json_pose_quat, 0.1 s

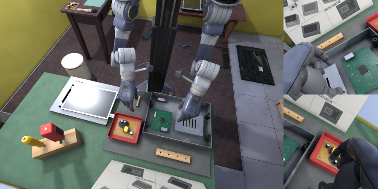R 440 -142 951, 3 20 -98, 99 -15 0, 34, tips 15 13 124, 15 81 125, 6 44 74, -10 40 66, -21 39 59. L 475 78 949, -3 -18 -98, -99 16 0, 34, tips 15 -13 125, 15 -81 126, 6 -44 75, -10 -40 66, -21 -39 60. Base. Camera 760 -86 1576, -52 -3 -86, -8 100 1
{"right": {"position": [0.440, -0.142, 0.951], "rotation": [0.067, -0.754, -0.649, -0.076], "gripper": 0.034, "thumb": [0.015, 0.013, 0.124], "index": [0.015, 0.081, 0.125], "middle": [0.006, 0.044, 0.074], "ring": [-0.010, 0.040, 0.066], "little": [-0.021, 0.039, 0.059]}, "left": {"position": [0.475, 0.078, 0.949], "rotation": [0.070, 0.644, -0.760, 0.062], "gripper": 0.034, "thumb": [0.015, -0.013, 0.125], "index": [0.015, -0.081, 0.126], "middle": [0.006, -0.044, 0.075], "ring": [-0.010, -0.040, 0.066], "little": [-0.021, -0.039, 0.060]}, "base": [0.000, 0.000, 0.000]}

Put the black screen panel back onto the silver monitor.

{"right": {"position": [0.430, -0.195, 0.953], "rotation": [0.065, -0.755, -0.649, -0.073], "index": [0.015, 0.080, 0.125], "middle": [0.006, 0.044, 0.075], "ring": [-0.011, 0.040, 0.066], "little": [-0.022, 0.040, 0.059]}, "left": {"position": [0.467, 0.037, 0.951], "rotation": [0.071, 0.643, -0.760, 0.062], "middle": [0.005, -0.044, 0.074], "ring": [-0.010, -0.041, 0.065]}}
